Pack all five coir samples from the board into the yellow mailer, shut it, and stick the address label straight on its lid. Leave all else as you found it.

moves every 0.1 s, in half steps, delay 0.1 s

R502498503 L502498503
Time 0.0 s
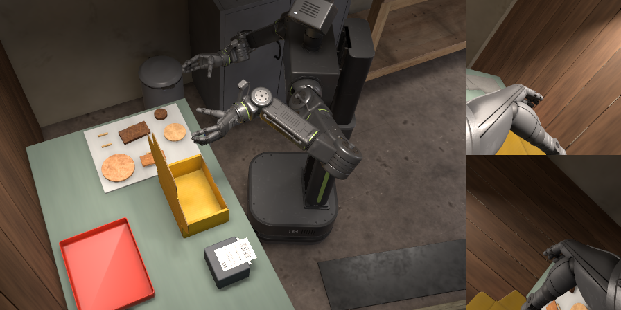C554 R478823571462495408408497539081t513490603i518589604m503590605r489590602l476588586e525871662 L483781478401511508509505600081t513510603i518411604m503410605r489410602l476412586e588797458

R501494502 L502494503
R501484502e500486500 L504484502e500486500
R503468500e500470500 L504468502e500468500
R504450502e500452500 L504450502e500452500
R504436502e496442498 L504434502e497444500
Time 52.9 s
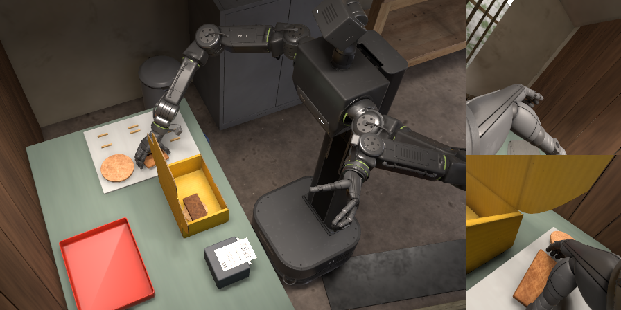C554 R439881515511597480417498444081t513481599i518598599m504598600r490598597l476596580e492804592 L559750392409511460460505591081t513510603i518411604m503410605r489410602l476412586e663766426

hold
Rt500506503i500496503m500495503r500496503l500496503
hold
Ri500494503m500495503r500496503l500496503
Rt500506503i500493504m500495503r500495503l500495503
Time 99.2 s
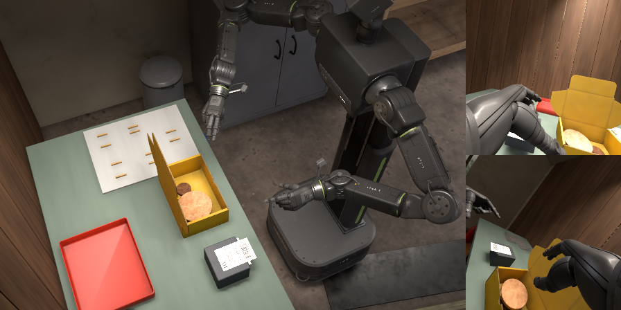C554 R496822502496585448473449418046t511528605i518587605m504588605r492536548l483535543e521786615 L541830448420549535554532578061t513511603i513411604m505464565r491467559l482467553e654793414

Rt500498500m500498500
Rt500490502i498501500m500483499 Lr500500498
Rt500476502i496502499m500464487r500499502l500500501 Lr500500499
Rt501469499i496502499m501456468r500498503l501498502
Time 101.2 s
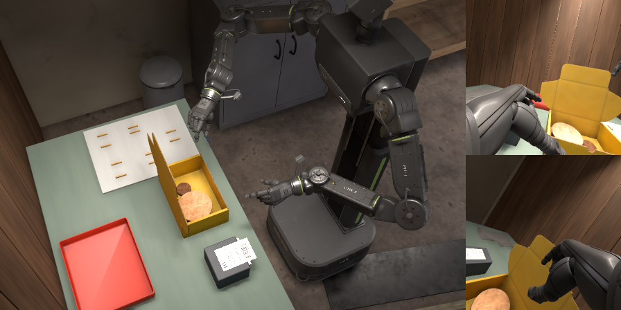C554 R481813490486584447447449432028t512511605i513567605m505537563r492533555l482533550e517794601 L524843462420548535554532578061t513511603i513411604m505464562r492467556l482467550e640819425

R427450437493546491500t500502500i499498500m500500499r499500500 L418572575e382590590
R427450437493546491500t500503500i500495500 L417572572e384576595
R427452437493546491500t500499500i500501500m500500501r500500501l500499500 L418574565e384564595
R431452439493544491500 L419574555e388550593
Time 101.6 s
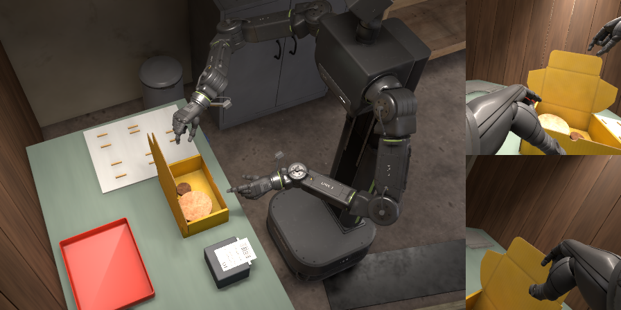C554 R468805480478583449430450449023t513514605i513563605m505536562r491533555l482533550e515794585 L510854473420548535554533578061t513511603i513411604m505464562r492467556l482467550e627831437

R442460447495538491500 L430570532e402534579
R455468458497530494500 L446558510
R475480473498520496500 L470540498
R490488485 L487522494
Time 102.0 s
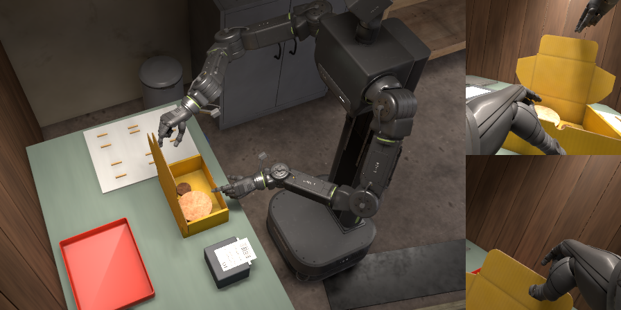C554 R459799473473583451420453463025t512513605i513565605m505537562r492534556l482532550e514791572 L500864477420548535554533578061t513511603i513411604m505464562r492467556l482467550e617836446

L499510496
R504500499500502502500
hold
hold
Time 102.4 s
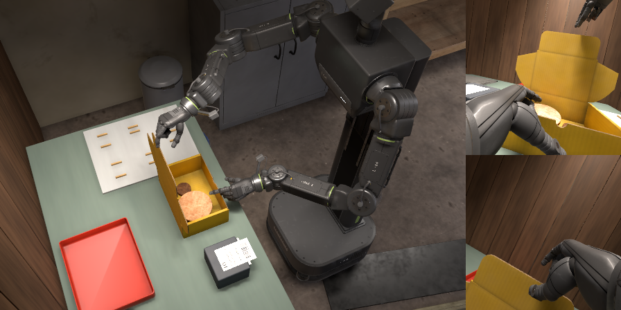C554 R459799472472583451419452465025t512513605i513565605m505537562r492534556l482532550e514791571 L499865476420548535553533578061t513511603i513411604m505464562r492467556l482467550e617836446

hold
hold
R506502497
L506502499
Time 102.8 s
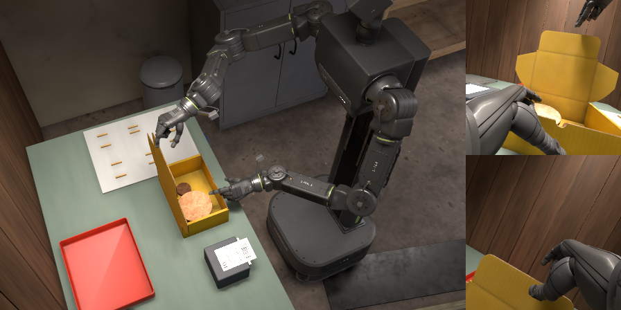C554 R459799472472583451420452465025t512513605i513565605m505537562r492534556l482532550e514791571 L499865476420549535553532578061t513511603i513411604m505464562r492467556l482467550e617836446

hold
L504502501
hold
hold
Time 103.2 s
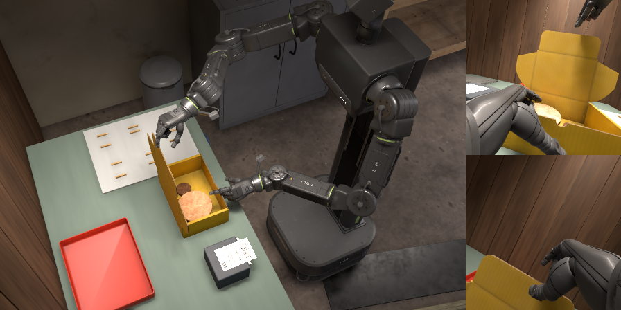C554 R459799472472583451420452465025t512513605i513565605m505537562r492534556l482532550e514791571 L499865476420548535553532578061t513511603i513411604m505464562r492467556l482467550e617836447

hold
hold
hold
R505518493t500506500i500495500 L506522499
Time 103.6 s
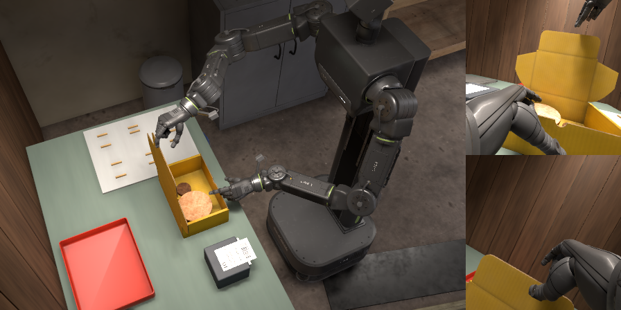C554 R459799472472583451420452465025t512513605i513565605m505537562r492534556l482532550e514791571 L499865476420549535553532578061t513511603i513411604m505464562r492467556l482467550e617836446

R501536490 L506540499
R498550486i500495500 L510548501
R498552486t500505500i500495500 L516542504
R498542488t500505500i500495500 L514542502
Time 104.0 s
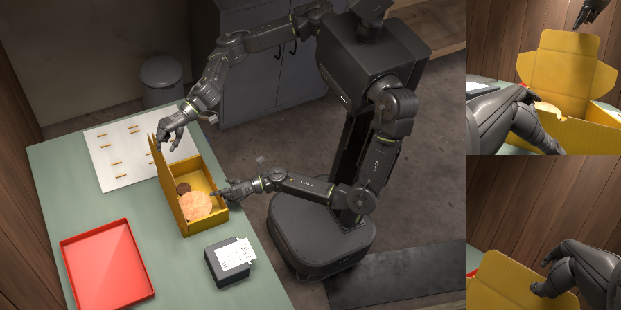C554 R459804471472582451420452465016t513519605i513560605m505537562r492534556l482532550e515794569 L500868477419548534553534577062t513511603i513411604m504461565r492467556l482467550e617837449

Rt500505500i500495500 Lm501502498
Rt500505500i500499500 Lm501501499
Rt500505500
Rt500505500 Li497504501
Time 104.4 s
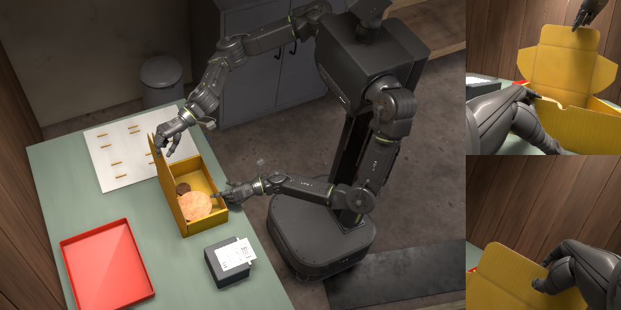C554 R457808469472583451419452465008t513526605i513557606m505537562r492534556l482532550e515796568 L500872477420549534553534578062t513511603i516408603m505464562r492467556l482467550e618838449

R506500499t500506500 Li497505501
Rt500506500
Rt500506500 Li496504501
Rt500506500
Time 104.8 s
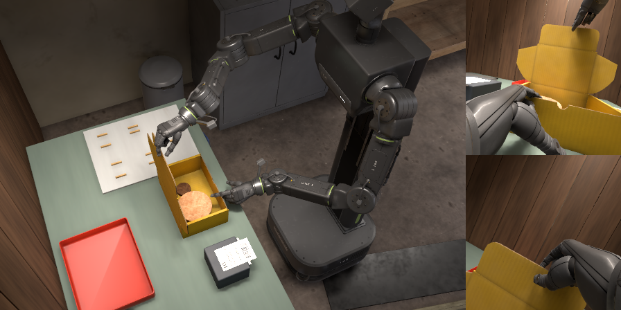C554 R457807470472582451419452466002t513532605i513557606m505537562r492534556l482532550e516796569 L500872478420549535554533577061t513511603i516410603m506464562r492467556l482467550e618838449

Rt500504498i500496499 Li495504501
R514504502497500508500t501508497i501490498m500500498r500500498l500501499
R524508505494500517500t500501500i500496500m501500500r499500500l501500500 Li495505501
R535514510488500529500i499501501m500500501r500500501 Li495505501
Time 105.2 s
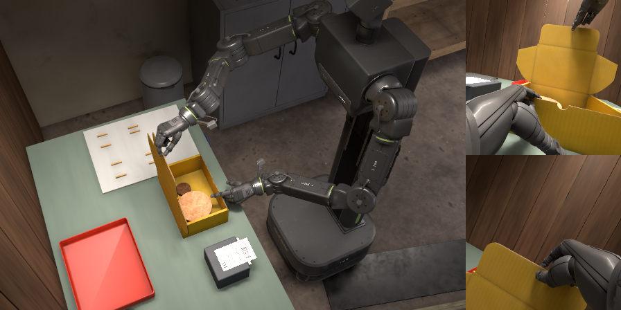C554 R458807470469581450421449466000t513538604i513552605m505537561r492534555l482533549e516797570 L500872477420549535554533577061t513511603i514410603m506464562r492467556l482467550e618838449

R543520513485500538500t500502499i500497499m500500501r500500501e523562539
R546528516483500544500t501508496i502490497m500500497r500500497l500500498 Li495505501
R549534514480498546500t501511494i502487495m500500497r500500497 Li495506501m500499501
R547540514480498548500m500500497l501500498 Li496508501
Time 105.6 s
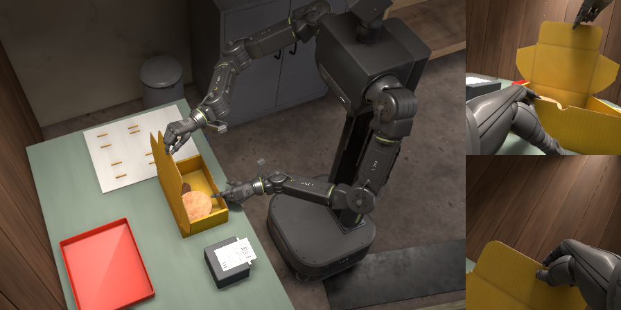C554 R464810473453567443434430472000t514540602i513552605m505537560r492534553l482533548e521808575 L501872478420549535554534577061t513511603i513411603m506464562r492467556l482467550e618838449

R543546513480500548500t500509496i502487495m500500497r500500498l501500498 Li496508502m499499501
R537554511482500550500t499506498r500500498e578594505 Li496508502
R533560510482500548500t499504499m500500497r500500498l500500498e581588496 Li497509502
R525570507482500548500t498502500r500500498l500500498e574572487 Li497511502
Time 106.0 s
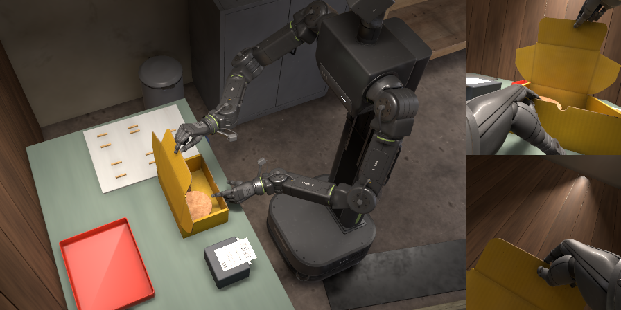C554 R470814475438545436455413482000t515545601i513556605m505537557r492533551l483533546e532823577 L501871478420549535554534577060t513511603i513413604m505464562r492467556l482467550e618838449

R518578504484500546500t499504498m500500497r500500498
R510580499485500544500 Li497509502
R508574497485498542500m500500498r500501498l500501499 Li497509502m500499501
R504564497486496537500t500505497m500501498
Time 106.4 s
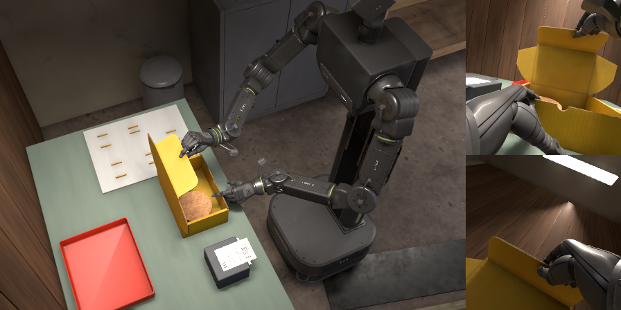C554 R471824476428523434477403491000t514543601i514554605m506537554r492533549l482533544e540830574 L501871477420549534554534577059t513511603i513415605m505464562r492467556l482467550e617838450

R502556496488496529500t500507497i501486496
R500540496t501509496r500501499l500501499
Lm500498502
Rt502510495i502487496
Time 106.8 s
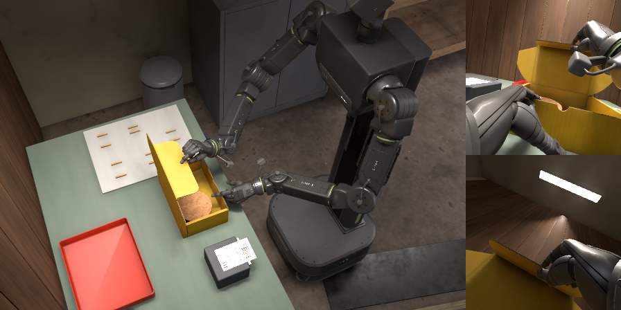C554 R470831476427510432490401496000t513542602i513554605m506538552r492535547l482534543e538828570 L501871477420549534553534577059t513511603i513415605m505464561r492467556l482467550e617838449

hold
R502504498502500500500r499501499l500501500 Lm500497503
hold
R504502498t502508496i501490497r500501500 Lt500498501i498509502m500498502
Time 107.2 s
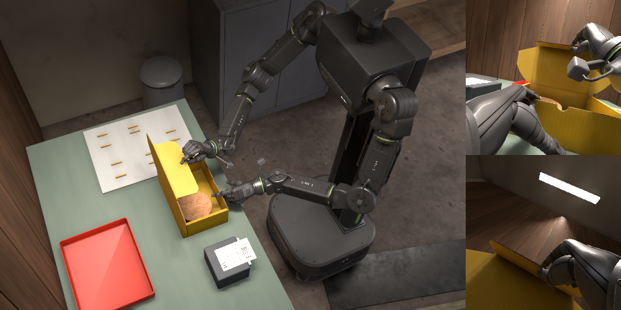C554 R470831476427510432490401496000t513542602i513554605m506538552r491535547l482535543e538828570 L501871478420549534554534577059t513511603i513414605m505464562r492467556l482467550e617838449

R508488499503500494500t501503499i501497499r501500500l500499500 Lt500492501i499504501m500499501
R512470501505500489500t500499500i500501500r501499500 L500510498t500488501i500503501
R512456501509500477500i500501500r500499500 L498510498t500489501i499503501m500500501
R510448501514500469500t500498500i500501500 L498506498t500492499
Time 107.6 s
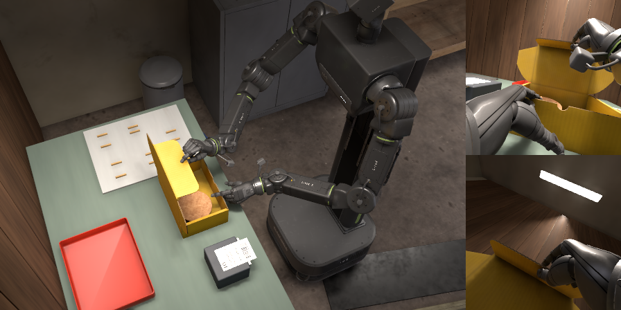C554 R471827476428515432485401494000t513541602i513556605m506538552r492535547l481534543e539829573 L500872477420549534553534578049t513499606i515411604m505464562r492467556l482467550e617838450

R504446498517500462500t500497500i500501500 L498492498t500493499i498502500
R502442498517500460500t500491501i500504500m500500502r500500501l501500501 L498478496i498501500
R506440501514498463500t500480502i500511500m500499505r500499503l501498502 L499462494t500499501i498506502m500499500l500500499e468490494
R517442508512498469500t500475502i501518499m500498506r499501504l501499504e480486518 L500450484504500500500t500495501i499510503m500499498r500500498l500500498e470484484
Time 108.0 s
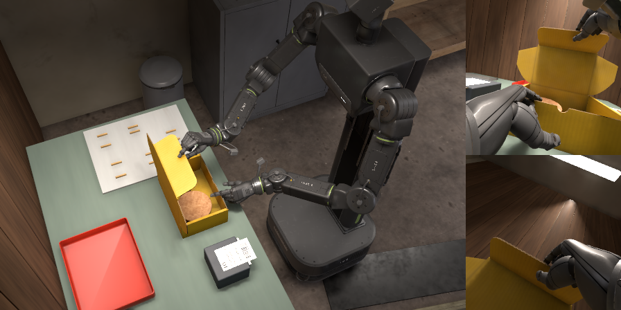C554 R470820476433536435464408485006t513532603i512563605m506537555r492534548l482534544e542832575 L500869477420549535554533578041t513493605i513414605m505464562r492467556l482467550e617837448

R534448522507498477500i500512499m500499506r500499505l500499503 L507446463504500498500t501485499i500519503m500500497r500500497
R542456537502500480500t500489500i500503500m500500505 L511450439506498497500i500516502m500500497l500500498
R527476558495502477500i500496500r500499503l500500501 L514454419509496495500t500490498m500500497r500500498l501500498
R505494575488504468500t500497500i500495500l500500501 L517458407511496493500t499507500i499490497m500500503r500500502l500501502
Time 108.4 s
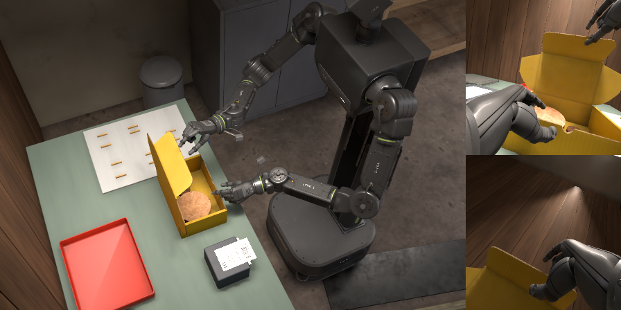C554 R475813481438546436453413483029t513513604i513572605m506536561r492533553l482533547e540830582 L500861469420549535553530579019t514479604i513432608m505464558r492467553l482467547e619833441

R483508587483508462500i500495500r500500502l500500501 L518460403511496493500i499493498e488456446
R473516591479508457500l500500501 L516460401511496493500i500500498e487452444
R469518593479510457500l500500501 L516460401511496493500i500504500r500499501e486450446
R469520593477510457500l500500501 L516462401509496493500t500495499r500499500e486450452
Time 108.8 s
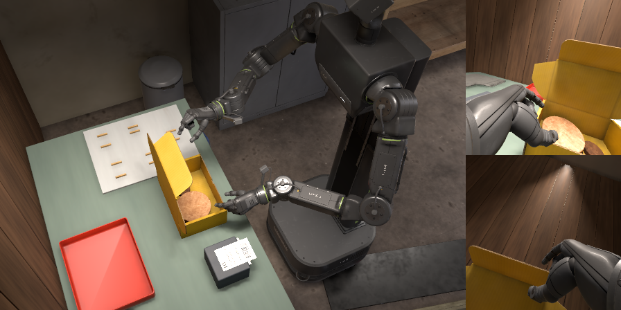C554 R471815495447552433434425494028t513511604i513567605m505536562r492533555l482533548e540829593 L503854455421550537553523582029t513488605i513429606m505464562r492467555l482468550e623825430

R467520591477510457500l501500502 L512460401509496493500t500501500i500501500e481448455
R463522586477510457500 L506460400511496493500i500502499
R458526578479510457500e484464552 L494460403511494491500r500500501
R452530565479510457500e479464540 L477462407511494491500t500499500
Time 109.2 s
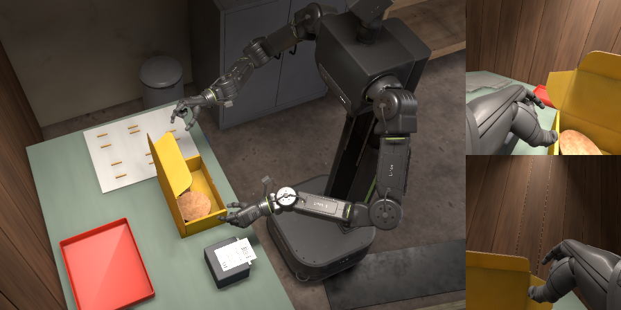C554 R465818509456555429418443506028t513511604i513567605m505536562r492533555l483533550e540826603 L503848439423551538552516584028t512488604i513431605m505464562r492466555l482468550e625816422

R444536550479510455500 L460464415511494491500t500501500i500502500
R437540537479510455500 L445466423511494491500
R431544522479510455500 L432468433511494493500t500501500
R426550511479510457500 L425470440511496493500
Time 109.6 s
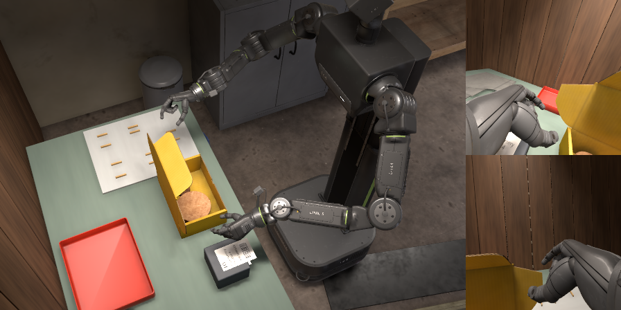C554 R455824516466556425408465516028t513511604i513567605m505536562r492533555l483533550e537822606 L495842427424552539550508586028t512489604i513433605m505464562r492466556l482468550e618808418

R423552501477510457500 L422474448511496493500e379456515
R424552495479510457500 L425476453509496493500
R436546492483508462500 L438478460507496495500
R450536494486506470500 L455482470504496497500
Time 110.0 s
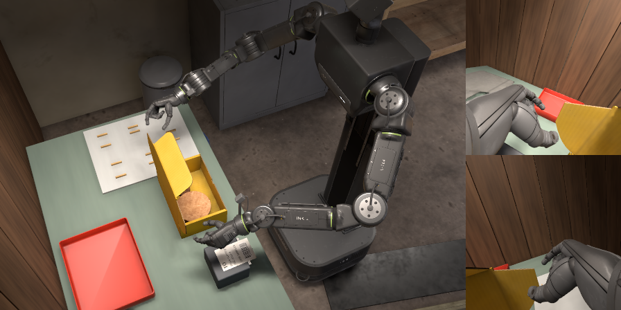C554 R442832516475554420403490523028t513511604i513567605m505536562r492533555l483533550e531819599 L483838419425553540549502587028t512489604i513433605m505464562r492466556l482468550e606802418

R474522495 L476488481
R490512497 L491494491502498498500
hold
R507504495500500498500 L504502501
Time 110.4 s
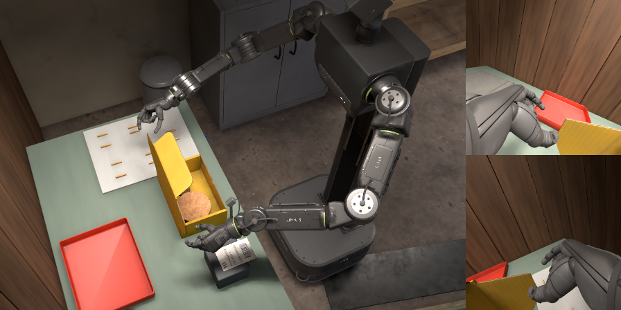C554 R438835515478552418403498525028t513511604i513567605m505536562r492533555l483533550e529817597 L480836416425553540547500588028t512489604i513433605m505464562r492466556l482468550e602799419

hold
R508504497
R509504495t500503500i500498500 L504504502t500497500i500503500
R512504485502500498500t500505500i500495500 L498504514t500495500i500505500
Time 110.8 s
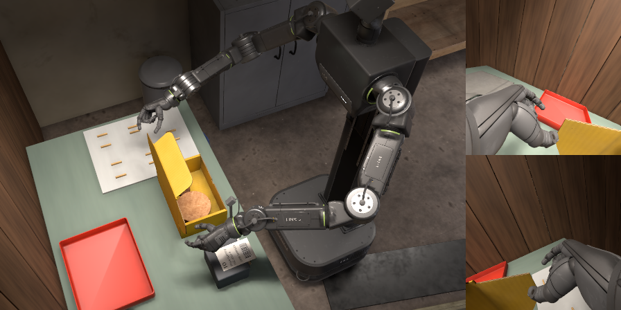C554 R438835515478552418403499525027t513512604i513567605m505536562r492533555l483533550e529817597 L479836416425553540547500588027t512488604i513433605m505464562r492466556l482468550e602799419

R515506476 L492504527502502500500i500505500
R517508464502502498500t500504500i500496500 L484504542t500496500i500505500
R517510460t500504500i500496500 L479504550t500496500i500504500
R517508460500502498500i500496500 L477504550500502500500t500496500i500504500
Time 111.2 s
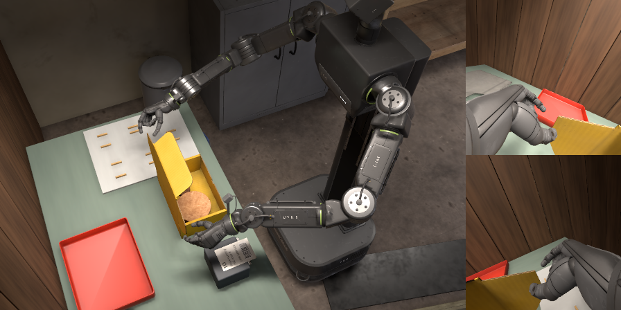C554 R439836511478553418403499526019t513517604i513561605m506536562r492533555l483533550e529818593 L476836421426553541548500588019t513483604i513440605m505464562r492466556l482468550e599800421

R517508466500502498500t500504500i500496500 L480506544500502500500t500496500i500504500
R513504476t500504500i500496500 L488504531t500496500i500504500
Ri500496500 Lt500496500i500504500
Rt500504500i500496500 Lt500496500i500505500
